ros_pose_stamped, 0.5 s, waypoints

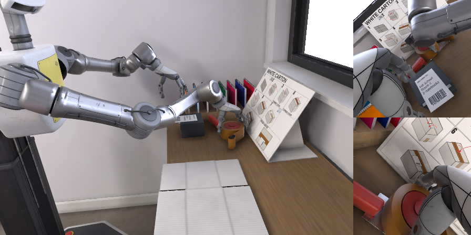R 814 61 839, 0 0 -100, 99 16 0, 104, tips 9 -11 132, 26 117 133, 7 113 135, -11 111 131. L 568 181 994, 0 0 -100, -98 20 0, 70, tips 12 -8 134, 25 -94 136, 6 -94 136, -11 -95 131. Base. Camera 449 -988 1365, 10 92 -38, 99 -15 -9
right_pose: {position: {x: 0.8142, y: 0.0607, z: 0.8388}, orientation: {x: 0.646, y: 0.763, z: 0.001, w: 0.000}}
right_gripper: {position: 0.1037}
right_thumb: {thumb_x: 0.0087, thumb_y: -0.0111, thumb_z: 0.1321}
right_index: {index_x: 0.0264, index_y: 0.1171, index_z: 0.1331}
right_middle: {middle_x: 0.0072, middle_y: 0.1127, middle_z: 0.1349}
right_ring: {ring_x: -0.0110, ring_y: 0.1109, ring_z: 0.1314}
left_pose: {position: {x: 0.5682, y: 0.1813, z: 0.9936}, orientation: {x: -0.631, y: 0.775, z: -0.002, w: 0.000}}
left_gripper: {position: 0.0695}
left_thumb: {thumb_x: 0.0117, thumb_y: -0.0082, thumb_z: 0.1337}
left_index: {index_x: 0.0251, index_y: -0.0942, index_z: 0.1356}
left_middle: {middle_x: 0.0064, middle_y: -0.0937, middle_z: 0.1357}
left_ring: {ring_x: -0.0114, ring_y: -0.0946, ring_z: 0.1313}
base: {forward: 0.0000, left: 0.0000, turn_left: 0.000}

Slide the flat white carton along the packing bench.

right_pose: {position: {x: 0.8135, y: 0.0608, z: 0.8505}, orientation: {x: 0.646, y: 0.763, z: 0.000, w: 0.000}}
right_gripper: {position: 0.1032}
right_thumb: {thumb_x: 0.0070, thumb_y: -0.0250, thumb_z: 0.1248}
right_index: {index_x: 0.0247, index_y: 0.1274, index_z: 0.1262}
right_middle: {middle_x: 0.0066, middle_y: 0.1246, middle_z: 0.1283}
right_ring: {ring_x: -0.0110, ring_y: 0.1233, ring_z: 0.1251}
left_pose: {position: {x: 0.5679, y: 0.1814, z: 0.9938}, orientation: {x: -0.631, y: 0.775, z: -0.002, w: 0.001}}
left_gripper: {position: 0.0694}
left_thumb: {thumb_x: 0.0116, thumb_y: -0.0083, thumb_z: 0.1336}
left_index: {index_x: 0.0251, index_y: -0.0940, index_z: 0.1356}
left_ring: {ring_x: -0.0112, ring_y: -0.0949, ring_z: 0.1313}
